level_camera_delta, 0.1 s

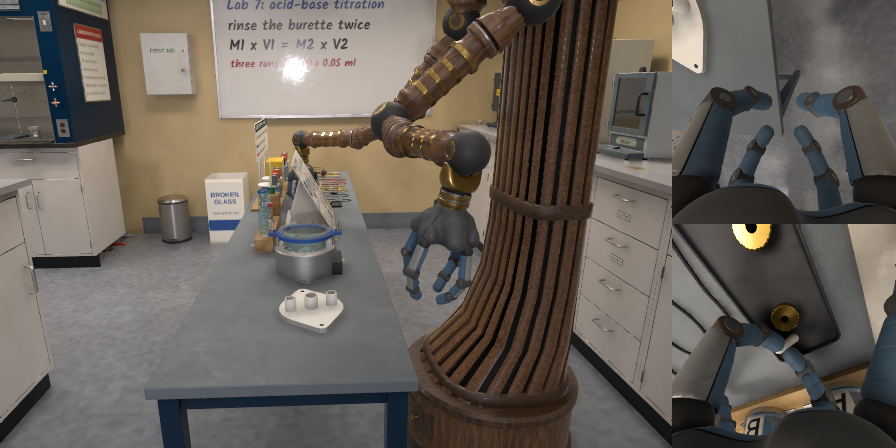R -153 512 2093, 0 100 0, -95 0 -31, 6, tips 0 -13 163, 146 0 158, 0 13 163, -146 0 158. L 183 398 887, -20 98 8, 73 9 67, 50, tips 0 35 179, 34 0 179, 0 -34 179, -34 0 179. Base. Camera 522, 0 28 96, 100 1 0

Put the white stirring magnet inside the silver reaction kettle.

R504499500500500500499t500500500i501500500m500500499r499500500 L500500500500500500501i500500500m500500500r500500500 B500500500
